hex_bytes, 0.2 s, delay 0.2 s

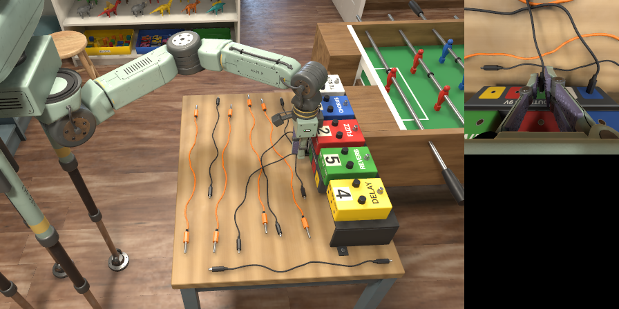R 191 785 745, 4 100 0, -5 0 100, 11. Base. Camera 843, 0 73 68, 100 0 0

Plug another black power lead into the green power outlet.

7E18028058017F6803FFF800800800
